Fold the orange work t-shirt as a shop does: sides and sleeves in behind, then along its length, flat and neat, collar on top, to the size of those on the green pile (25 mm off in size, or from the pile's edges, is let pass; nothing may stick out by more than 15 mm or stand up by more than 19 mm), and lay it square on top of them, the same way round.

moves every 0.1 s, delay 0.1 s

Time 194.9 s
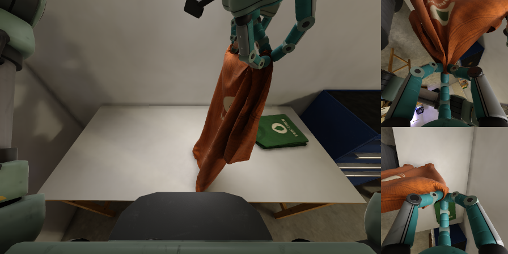C549 R533532356479594526548487587001t500488645i503504642m493503643e593501297 L533521309552584515485492599003t500511644i509498643m493497643e438497306 E500548

hold
R500499498 L500499498
hold
hold
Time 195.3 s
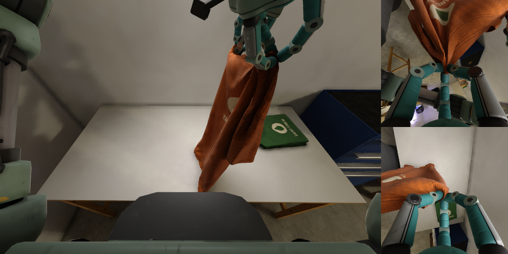C549 R535532356479594525549488586001t500488645i503504642m493503643e595502296 L535522308553584515485492599003t500511644i509498643m493497643e439498306 E500548

hold
hold
hold
R497498499 L497499499
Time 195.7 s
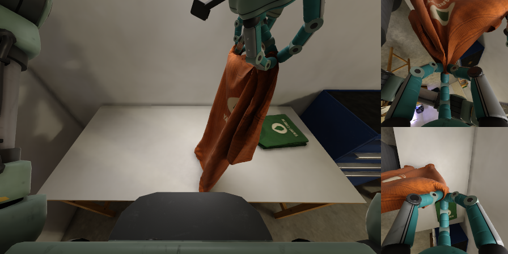C549 R535532356479594525549488586001t500488645i503504642m493503643e595502296 L535522308553584515485492599003t500511644i509498643m493497643e439498306 E500548

R496498499 L496499499
hold
hold
L498498498
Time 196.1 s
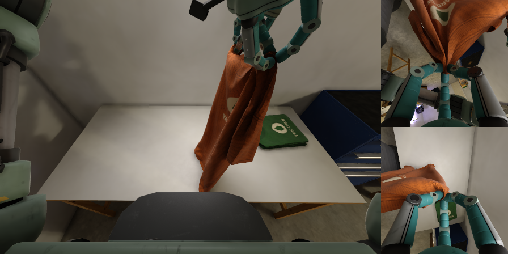C549 R534532356479594525549488586001t500488645i503504642m493503643e594502296 L534522308553584515485492599003t500511644i509498643m493497643e439498306 E500548

hold
hold
hold
hold
hold
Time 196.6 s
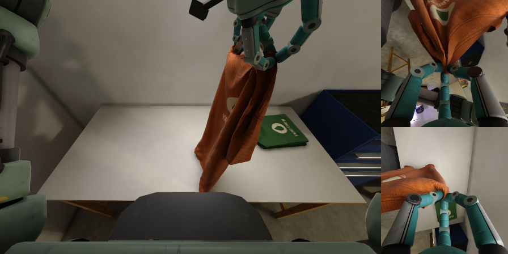C549 R534532356479594525549488586001t500488645i503504642m493503643e594502296 L534522308553584515485492599003t500511644i509498643m493497643e439498306 E500548

hold
hold
hold
hold
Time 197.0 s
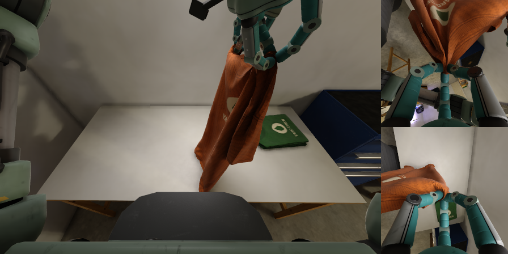C549 R534532356479594525549488586001t500488645i503504642m493503643e594502296 L534522308553584515485492599003t500511644i509498643m493497643e439498306 E500548

R502500498 L502500498
R506501498 L506501498500500499500
R511502498 L510502498
R513503498 L513502498
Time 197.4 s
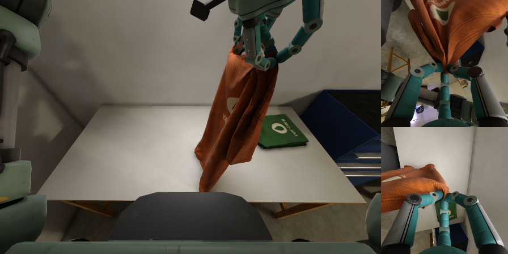C549 R535532356479594525549488586001t500488645i503504642m493503643e595502296 L535522308553584515485492599003t500511644i509498643m493497643e439498306 E500548

R515503497499500500500 L515503498500500499500
R516504497 L516504498499500498500
R517504497 L517505497
R517505498 L517505497499500498500
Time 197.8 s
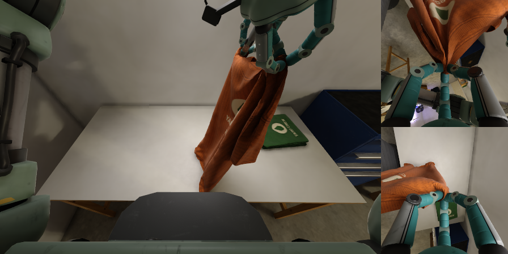C549 R540534355479595524549489586001t500488645i503504642m493503643e599503294 L540523308554583514485493599003t500511644i509498643m493497643e443498307 E500548

R518505498 L518505497500501498500
R519506498499499499500 L518506498
R520507497 L519507498500500498500
R520508497 L519508498500500498500
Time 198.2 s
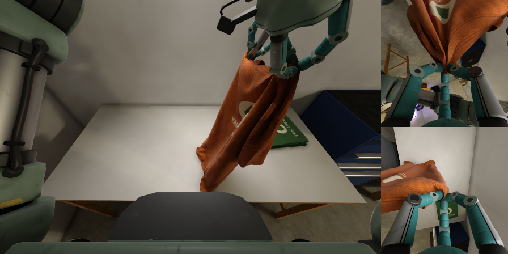C549 R546536355479595524549489586001t500488645i503504642m493503643e603505292 L546525308555582513486494599003t500511644i509498643m493497643e448500308 E500548

R520509497 L519509498
R519509498499500500500 L519510497500500498500
R519510498 L520510498500500498500
R519511498 L520511498500501497500
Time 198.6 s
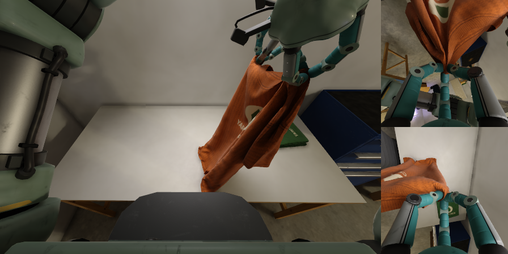C549 R553539355479595523548490587001t500488645i503504642m493503643e607508290 L553529308557581513486494599003t500511644i509498643m493497643e453502309 E500548

R520512498 L519512498
R520512498 L519513498499500498500
R520513498 L519513498499500498500
R519513498499500500500 L519513498
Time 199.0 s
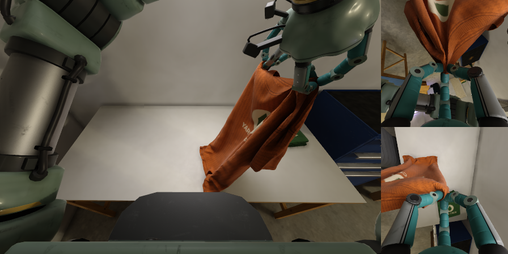C549 R560543355479595522548490587001t500488645i503504642m493503643e612511288 L560533307559580512486495599003t500511644i509498643m493497643e459505310 E500548

R518513498 L518514497500500498500
R517513498 L517514498500500497500
R516514498 L516514498
R516514498499500500500 L515514498
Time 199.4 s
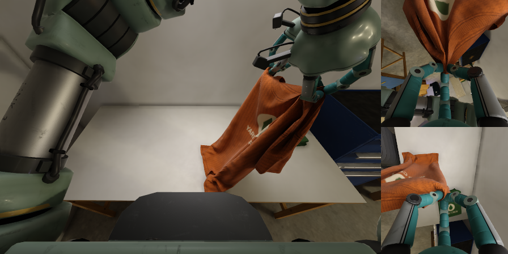C549 R567548355479595522549491587001t500488645i503504642m493503643e616515286 L567538307560579512486496599003t500511644i509498643m493497643e464509311 E500548

R515514498 L515514498500501498500
R514514498 L514514498
R513513498 L513513498499500498500
R512513498 L512513498
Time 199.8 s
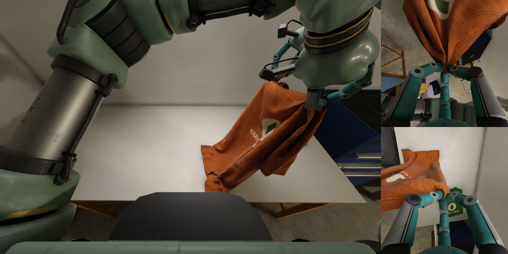C549 R572553354479595521549492587001t500488645i503504642m493503643e619518284 L572543307562578511487497599003t500511644i509498643m493497643e468512312 E500548

R511512499 L510512499500500498500
R510511499 L509511498
R509510499499500499500 L508510498
R507508498 L507509498500500499500
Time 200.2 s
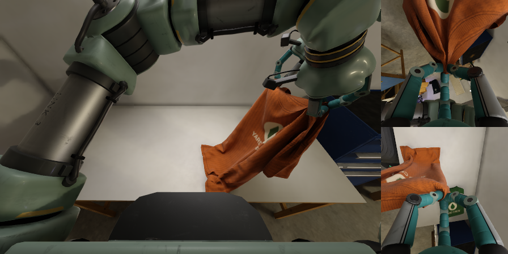C549 R576558355479595521549492587001t500488645i503504642m493503643e621521283 L576548307563577511487497599003t500511644i509498643m493497643e471516312 E500548

R504505498
hold
hold
L499499498
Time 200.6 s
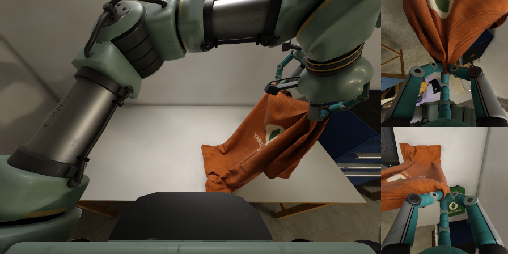C549 R578560354479596520548493587001t500488645i503504642m493503643e622522282 L579550307564576511487498599003t500511644i509498643m493497643e472518312 E500548

hold
hold
hold
hold
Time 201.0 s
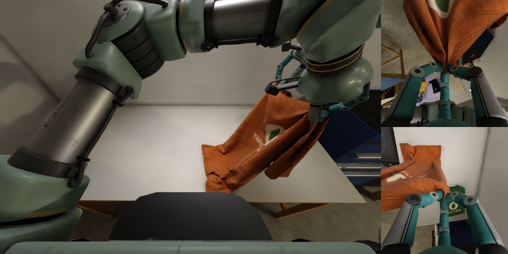C549 R579561354479596520549493587001t500488645i503504642m493503643e622522283 L579550307564576511487498599003t500511644i509498643m493497643e473518312 E500548

hold
hold
hold
hold
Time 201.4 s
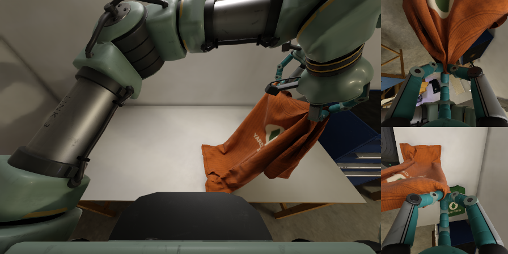C549 R579561354479596520549493587001t500488645i503504642m493503643e622522282 L579550307564576511487498599003t500511644i509498643m493497643e473518312 E500548

hold
hold
hold
hold
hold
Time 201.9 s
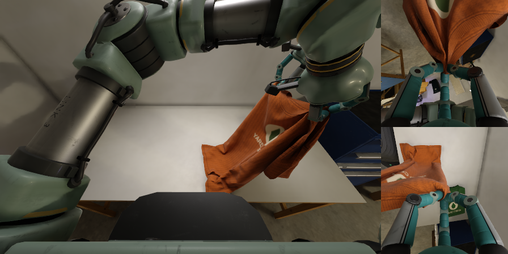C549 R578561354479596520549493587001t500488645i503504642m493503643e622522283 L579550307564576511487498599003t500511644i509498643m493497643e473518312 E500548

hold
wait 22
L498505500
L498512501
L498519503500501501500
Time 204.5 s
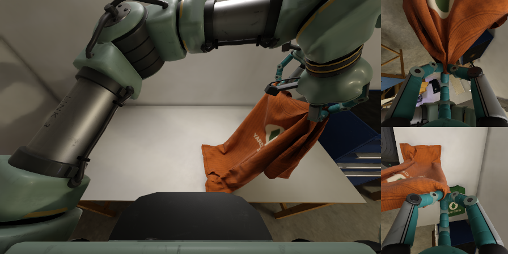C549 R578561354479596520549493587001t500488645i503504642m493503643e622522283 L579551307564576511487498599003t500511644i509498643m493497643e473518313 E500548

L497522503
L497524504501501501500
L496527504501501501500t500483490i477510484m521511484
L496528504t500492495i486505491m512506491
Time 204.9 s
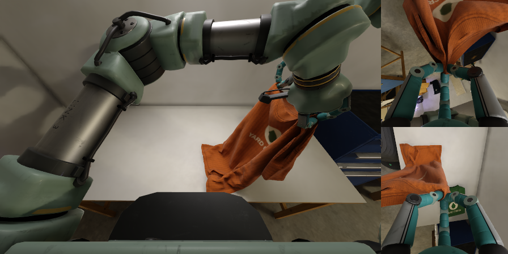C549 R578561354479596520549493587001t500488645i503504642m493503643e622522282 L578559309563577510488497599003t500511644i509498643m493497643e472522314 E500548

L495530504501501501500t500510500i506494500m492495500
L494530504t500523502i520486503m478486503
L493531504501501502500t500525503i523484504m475485504
L493530504501501502500t500517502
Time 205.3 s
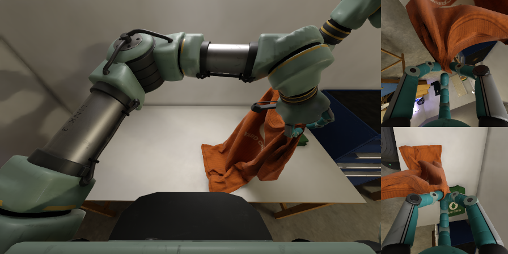C549 R578561354479596520549493587001t500488645i503504642m493503643e622522282 L577569311562577510489496599029t500525645i519490645m482490645e471528317 E500548

L493530504502501503500t500506501i508495501m491495501
L492529504502501503500m498499500
L491528503502502503500t500499500
L490526503502502503500
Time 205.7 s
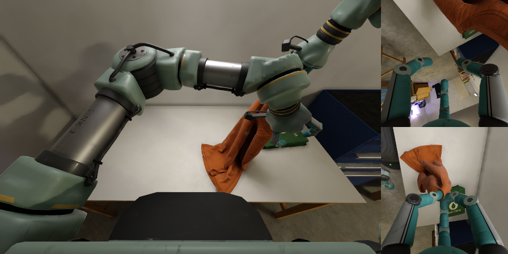C549 R579561354479596520549493587001t500488645i503504642m493503643e622522282 L575580312560579511490494599056t500536647i531482647m469482646e471533318 E500548

L490524503
L490521502501501502500
L489519501501501503500
L484514498502502504500
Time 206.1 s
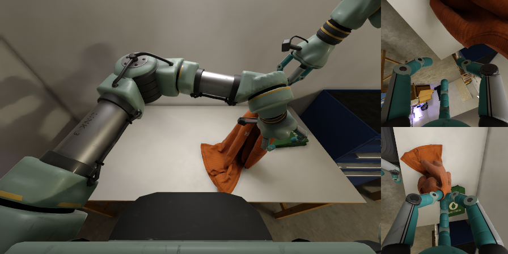C549 R579561354479596520549493587001t500488645i503504642m493503643e622522282 L572588314558581511492492599056t500536647i531482647m469482646e469538320 E500548

L477510496503503504500
L471508494503504505500
L467508493503505506500
L464510494503505507500
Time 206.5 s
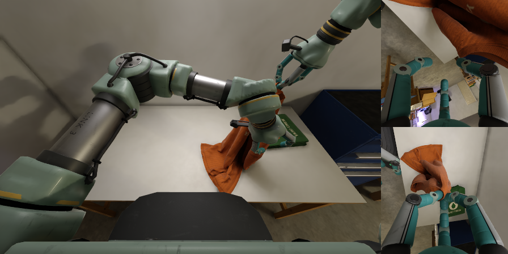C549 R578561354479596520549493587001t500488645i503504642m493503643e622522282 L565592313555583511496489599056t500536647i531482647m469482646e465538321 E500548

L463513495504505507500
L463515496504506508500
L464517498503506508500
L463520500503506509500
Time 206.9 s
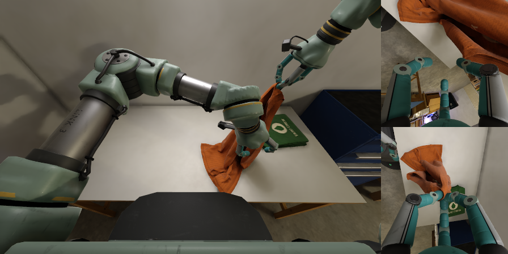C549 R579561354479596520548493587001t500488645i503504642m493503643e622522282 L554597312548587512503485599056t500535647i531482647m469482646e458536322 E500548

L462523503502506509500
L460527507502507509500
L460530510502507509500
L461534513502508509500
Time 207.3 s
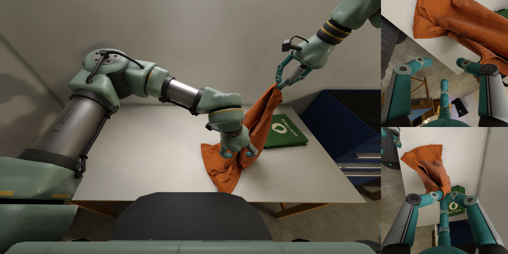C549 R579561354479596520549493587001t500488645i503504642m493503643e622522282 L541605314540591511512483598056t500535647i531482647m469482646e451537323 E500548

L463536515502507509500
L467538517502507510500
L470539519502507510500
L476539519502508510500
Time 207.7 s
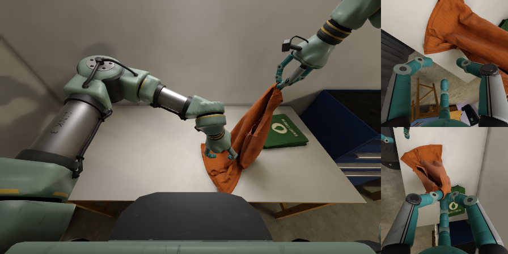C549 R579561354479596520549493587001t500488645i503504642m493503643e623522282 L530617319531594510522483596056t500535647i531482647m469482646e445541324 E500548

L481539518501508509500
L487539518500507509500e511515501
L490539518499507509500e514517501
L492539519499506508500
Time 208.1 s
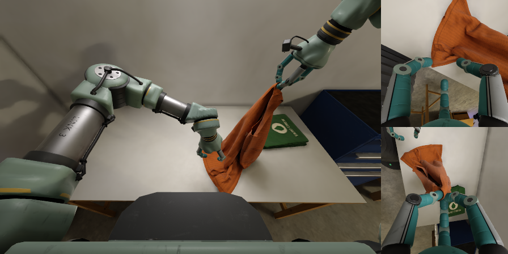C549 R579561354479596520549493587001t500488645i503504642m493503643e623522282 L524631326522597508532485594056t500535647i531482647m469482646e445546324 E500548

L493538519498506508500
R499499498 L493538520498506508500
L494538520498506508500
L495537520498506507500
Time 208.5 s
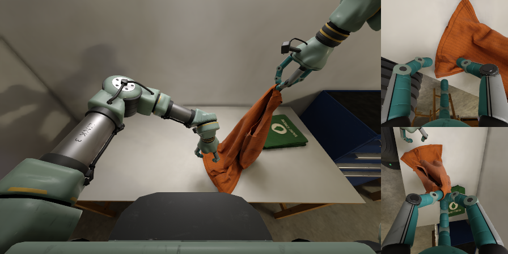C549 R579562354479596520549493587001t500488645i503504642m493503643e623523282 L521645332513599504540491591056t500535647i531482647m469482646e450553324 E500548

L496536519498505507500
L497534519499505506500
L497532518499505506500
L498530516499505506500
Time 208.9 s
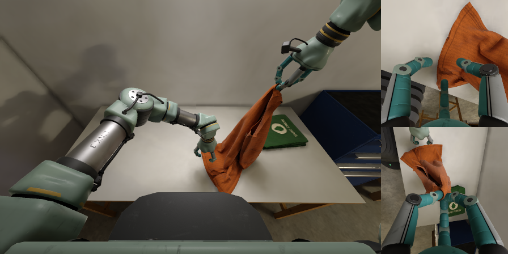C549 R579562354479596520549493587001t500488645i503504642m493503643e623523282 L520658339505600501546496589056t500535647i531482647m469482646e456562323 E500548

L498526515499504505500
L499517509
L499508504
hold
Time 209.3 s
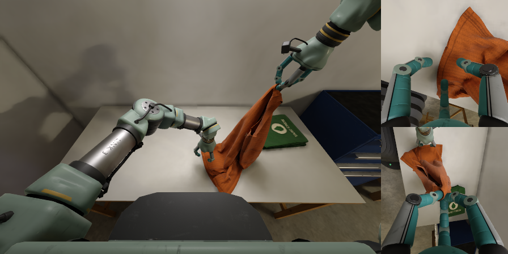C549 R579562354479596520549493587001t500488645i503504642m493503643e623523282 L520666344500600500550500587056t500535647i531482647m469482646e463570320 E500548

L499499499
hold
hold
R499496499 L499500500500499500500
L500504502500497500500
